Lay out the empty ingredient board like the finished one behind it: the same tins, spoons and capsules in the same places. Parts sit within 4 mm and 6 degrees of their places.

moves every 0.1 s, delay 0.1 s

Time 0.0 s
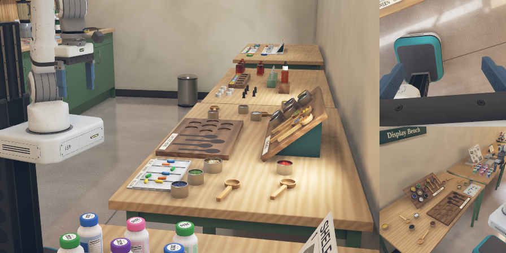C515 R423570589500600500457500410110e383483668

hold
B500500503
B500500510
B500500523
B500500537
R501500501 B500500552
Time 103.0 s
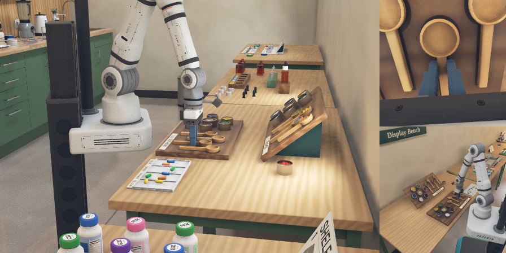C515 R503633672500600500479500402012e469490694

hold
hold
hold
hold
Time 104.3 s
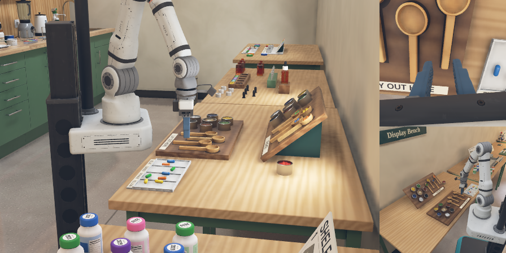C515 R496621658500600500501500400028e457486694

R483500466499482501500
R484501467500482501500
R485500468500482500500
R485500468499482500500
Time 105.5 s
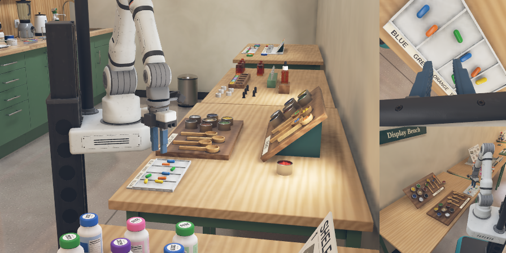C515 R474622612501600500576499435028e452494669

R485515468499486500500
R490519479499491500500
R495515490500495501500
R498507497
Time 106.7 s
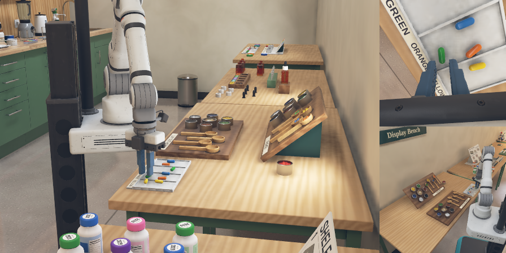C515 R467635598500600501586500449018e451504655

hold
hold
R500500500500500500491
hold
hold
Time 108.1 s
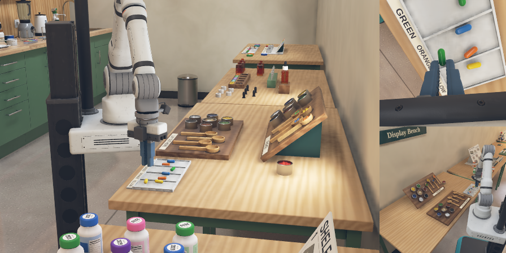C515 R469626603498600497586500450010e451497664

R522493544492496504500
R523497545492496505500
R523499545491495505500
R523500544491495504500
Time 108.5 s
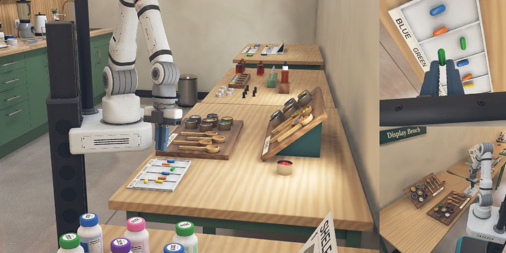C515 R480621624491598483590500456010e456488684

R523499544491496504500
R523499543490496504500
R523499543490495504500
R523499544490495504500
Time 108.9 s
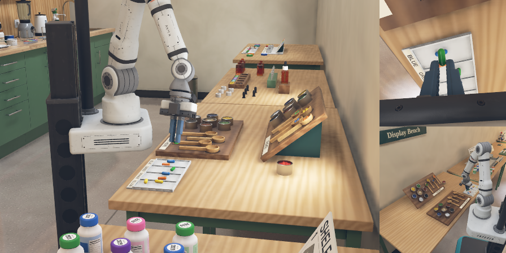C515 R489621641487594470593500462010e459487693

R524499544490496503500
R524499544490496503500
R523499544491496503500
R524499545491496503500
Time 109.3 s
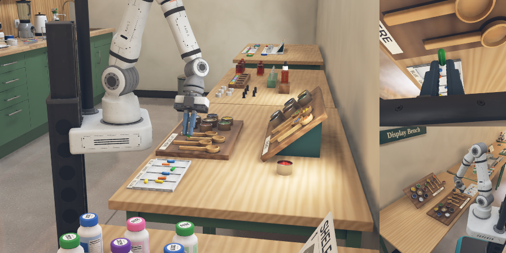C515 R500620663485587452595500470010e468487707

R525500545491496503500
R524501545492496502500
R523502544493497502500
R522503542493498502500
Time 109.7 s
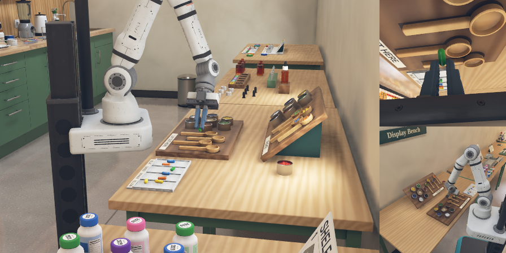C515 R509620680485579441597500476010e476489716

R519507534495498502500
R513511524497499501500
R507509513
R503505505
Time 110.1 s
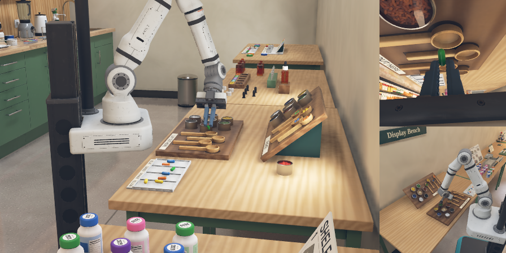C515 R516623695486574434598500479010e485495726

hold
hold
hold
R500503500
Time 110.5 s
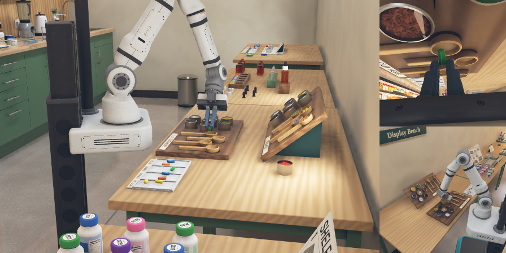C515 R517624696485574434598500479010e487496727

R500507500500501500500
R500508499
R500506499
R499504498
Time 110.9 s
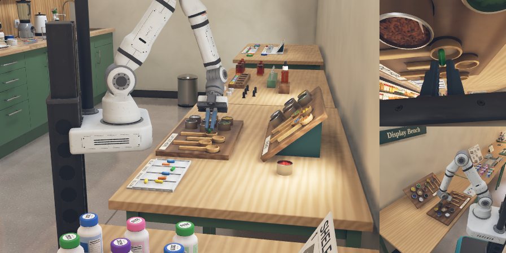C515 R517627696485574434598500478010e490498727

R499503497
hold
hold
hold
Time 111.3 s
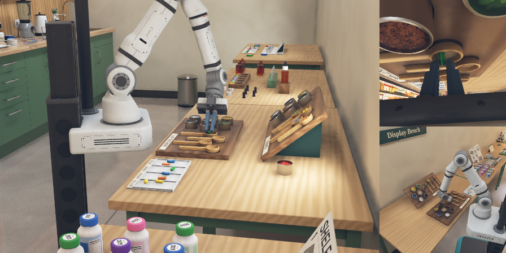C515 R517628695485574434598500478010e490498727

R500500500500500500504
hold
hold
hold
hold
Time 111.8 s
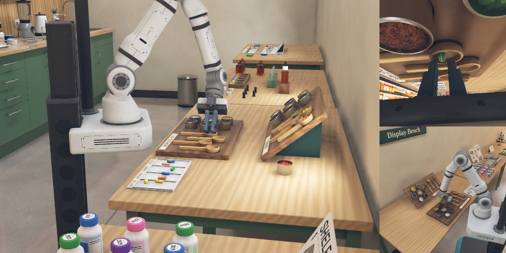C515 R517628695485574434598500478014e490498727

hold
R499490493501500500500
R498482484502500499500
R496485467505501498500
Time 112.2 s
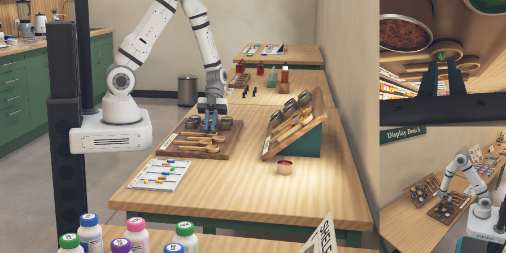C515 R517626694485574435598501478014e489497726

R496494453509502498500
R495499446511502498500
R493500446512502497500
R491500447513503496500
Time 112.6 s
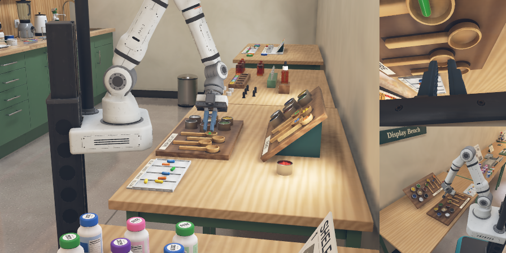C515 R515623673486583446597501475014e478491709

R489501448514503495500
R485502449514503495500
R481501450514503495500
R478500452514503495500
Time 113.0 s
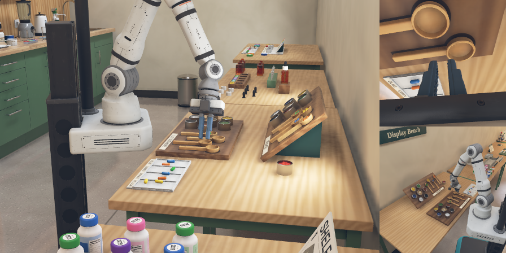C515 R510623651490594466596500470014e470490694

R475500454514502496500
R471501456513502496500
R469502458512502495500
R469504459511502496500
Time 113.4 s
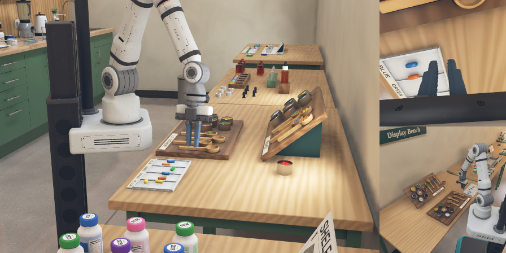C515 R498624631496599487594499466014e463492680

R471507462510501497500
R478512471507501498500
R486514482504501498500
R494509492
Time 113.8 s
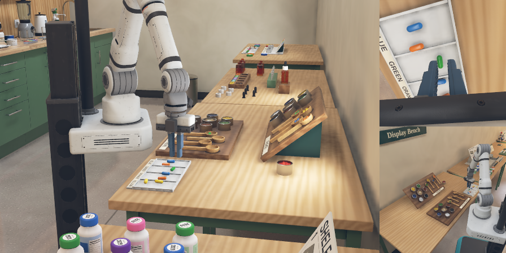C515 R488627617500600499593500464014e460496670

R498503498
hold
R500500500
R500501499500499500505
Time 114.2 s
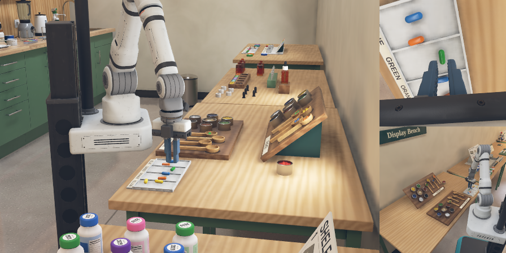C515 R486629615501600500593499463014e460497667

R498507496500498501500
R497513493500497501500
R498515494
R499512497
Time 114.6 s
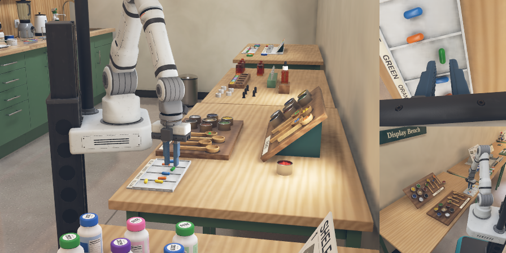C515 R485633613500600501594500466019e461500663

R499506499
hold
hold
hold
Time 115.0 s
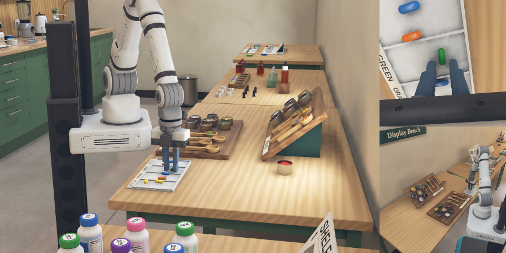C515 R485635612500600500594500466019e461501662

R500500500499500500491
hold
hold
hold
hold
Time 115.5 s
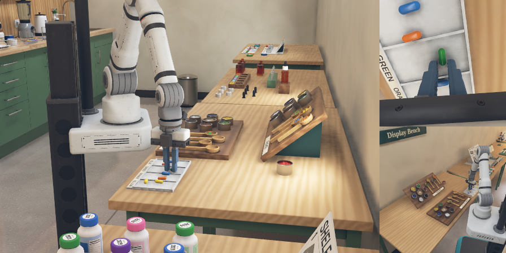C515 R485636612500600500594500466010e461501662

R500500500500500500497
hold
hold
R501493501
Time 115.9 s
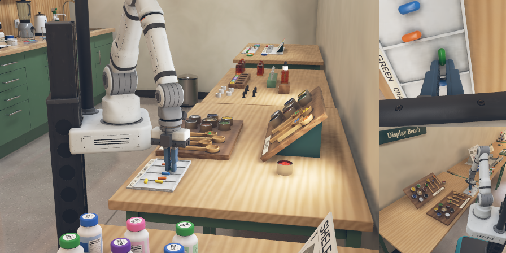C515 R485636612500600500594500466009e461501662

R501481502
R504472511498499501500
R510470524495499502500
R515475536492498503500
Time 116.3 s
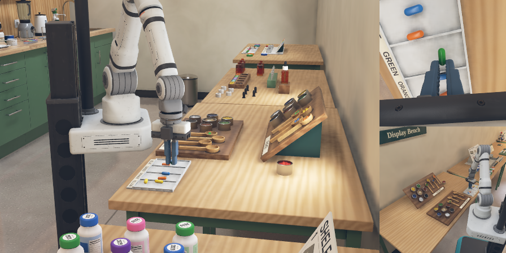C515 R486629614500600498594500467009e460497668

R518484543491498504500
R519493546490498504500
R520498546489498503500
R520499547489498503500
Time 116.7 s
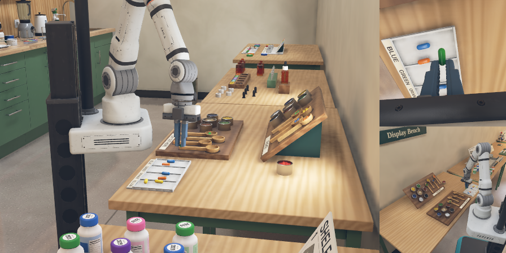C515 R493621632495599485595500470009e460489685

R520499547489498504500
R521499546489498504500
R521499546488498503500
R520499546488498502500
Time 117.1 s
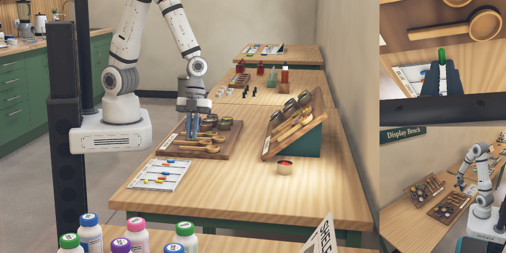C515 R503620655490593466597501474009e466487701

R520499546489498502500
R520499547490498503500
R521500547490499503500
R521502546491499502500
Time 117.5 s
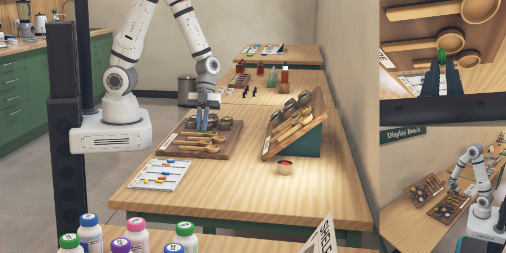C515 R512620675488585449597501477009e474489713

R519504544492499502500
R515507537494499502500
R511510526497499501500
R507510514
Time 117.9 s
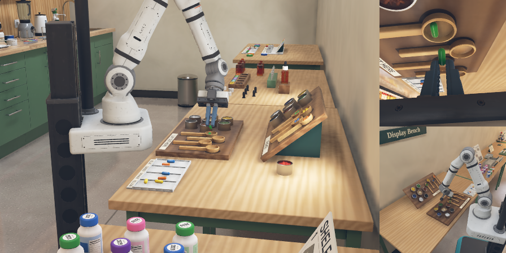C515 R518621691487579440598501479009e482493722

hold
hold
hold
hold
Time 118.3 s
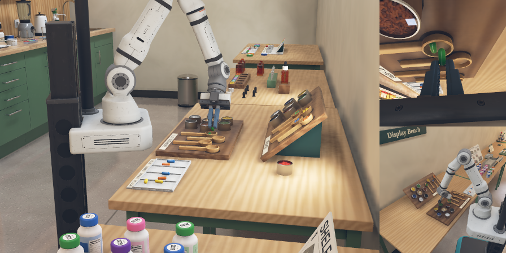C515 R520624695487578439598501479009e485495724

R500504500500499500500
R499508501
R499508501500499499500
R500506499
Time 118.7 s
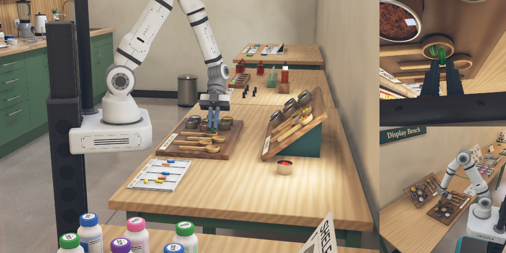C515 R520626695487578439598501480009e487496725

R499504498
R499503497
hold
R500501499
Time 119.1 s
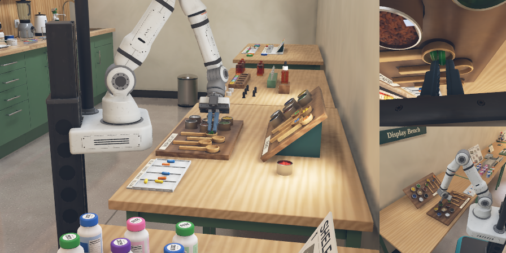C515 R520628695488579439598500481009e488496724

hold
hold
R500500500500500500505
hold
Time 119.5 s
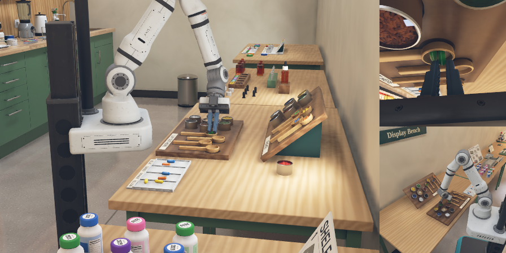C515 R520628694488579439598500481009e488497724

hold
hold
hold
hold
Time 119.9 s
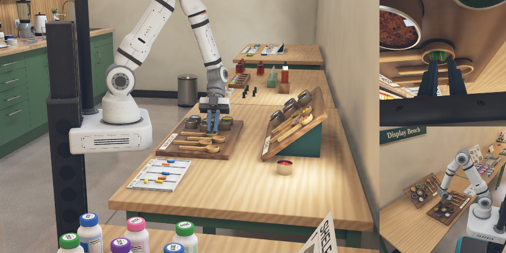C515 R520628694488579439598500481014e488497724

R499487497
R496476492501500500500
R487475477503499499500
R481481462505499499500
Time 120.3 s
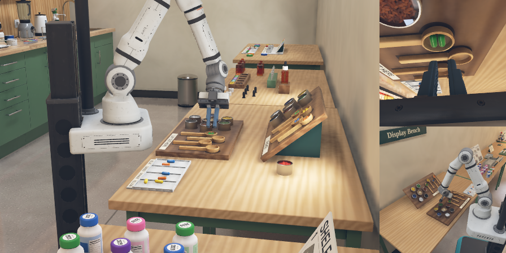C515 R517620690489580441598500481014e479491720

R477489454507499499500
R476495452507499499500
R475499452507498499500
R475501452508498499500
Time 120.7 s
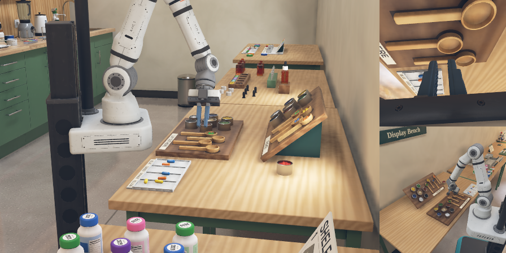C515 R507617669491586450599500483014e467486709

R476501452509498498500
R476501452509498498500
R475501453509499499500
R475501453509499499500
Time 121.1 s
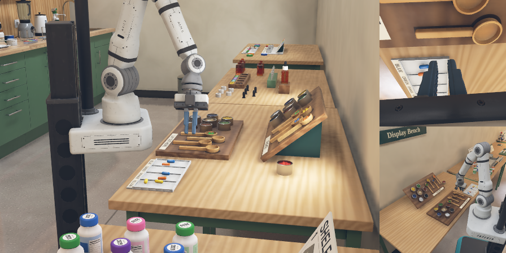C515 R498618651495592461599499486014e460485702

R476501452510498499500
R476501452510498499500
R476500452509498499500
R476500452509498499500
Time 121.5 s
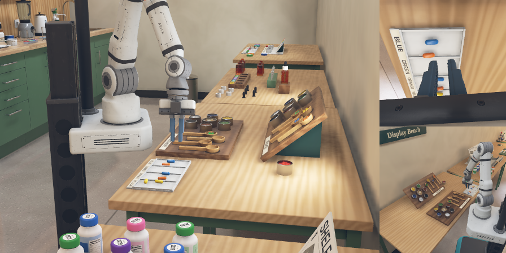C515 R488618630497597475599500488014e456486691

R476500453509498499500
R476501453509498499500
R476502453508498500500
R476504453507498500500
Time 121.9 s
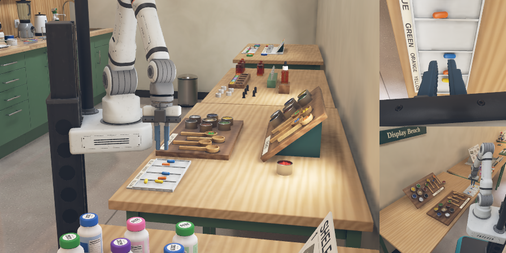C515 R477619610500599489599499490014e453491677

R478511455507498499500
R480518460506498499500
R486522473504499500500
R493522487
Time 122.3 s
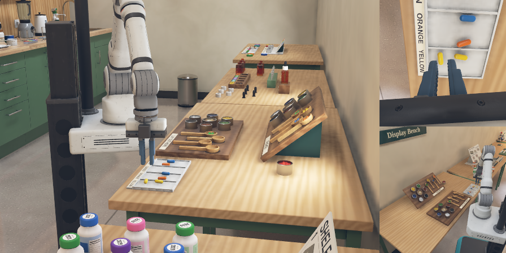C515 R468625591501600499600499493014e451500659

R498514496500500500500
hold
hold
hold
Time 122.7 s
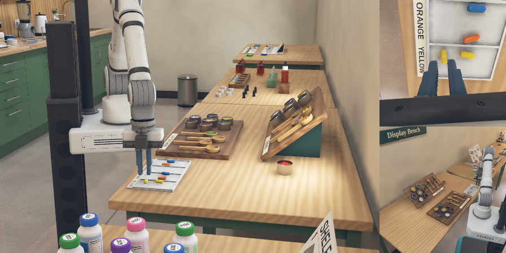C515 R467629589501600500600499493014e451504653

hold
hold
R500507495500500501504
R501513491
R501515492
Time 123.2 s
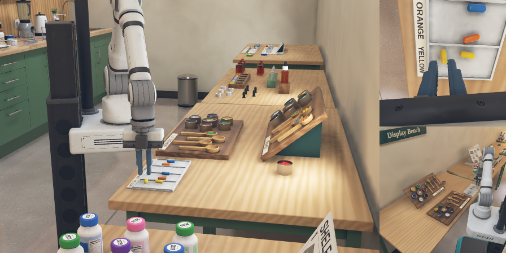C515 R467631588500600500600500493014e451507651

R500512497
R500507499500500500500
hold
R500500500
